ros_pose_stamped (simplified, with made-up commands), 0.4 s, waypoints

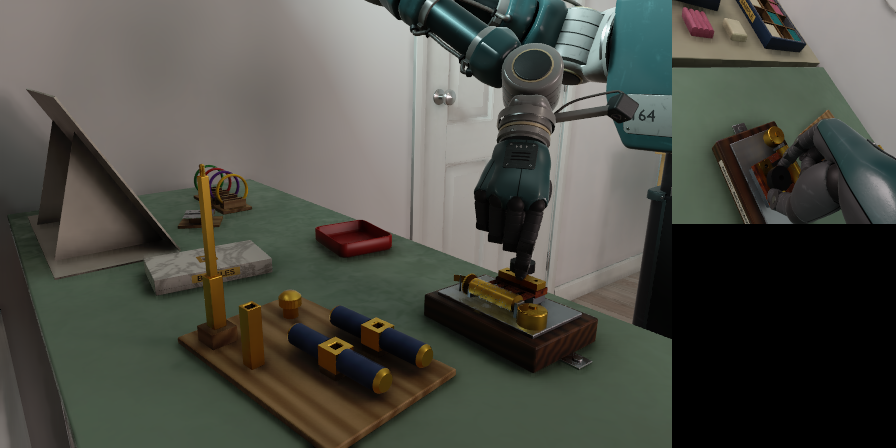R 402 6 918, 0 -1 -100, 85 52 -1, 11, tips 14 28 124, 16 65 125, 7 45 63, -10 43 56, -22 42 51. Base. Camera 905 354 1143, -55 -79 -29, -82 58 -2
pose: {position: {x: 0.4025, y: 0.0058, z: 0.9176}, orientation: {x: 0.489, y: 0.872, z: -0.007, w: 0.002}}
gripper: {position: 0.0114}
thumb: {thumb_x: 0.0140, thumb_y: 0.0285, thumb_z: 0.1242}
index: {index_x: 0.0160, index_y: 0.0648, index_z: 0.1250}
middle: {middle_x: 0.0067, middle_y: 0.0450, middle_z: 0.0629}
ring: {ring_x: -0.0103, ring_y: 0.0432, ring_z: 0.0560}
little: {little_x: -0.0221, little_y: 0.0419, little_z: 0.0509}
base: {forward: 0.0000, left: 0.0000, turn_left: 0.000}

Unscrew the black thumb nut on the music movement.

pose: {position: {x: 0.4018, y: 0.0066, z: 0.9176}, orientation: {x: 0.298, y: 0.954, z: 0.001, w: -0.001}}
gripper: {position: 0.0000}
thumb: {thumb_x: 0.0144, thumb_y: 0.0298, thumb_z: 0.1243}
index: {index_x: 0.0160, index_y: 0.0641, index_z: 0.1251}
ring: {ring_x: -0.0107, ring_y: 0.0427, ring_z: 0.0555}
little: {little_x: -0.0217, little_y: 0.0419, little_z: 0.0509}
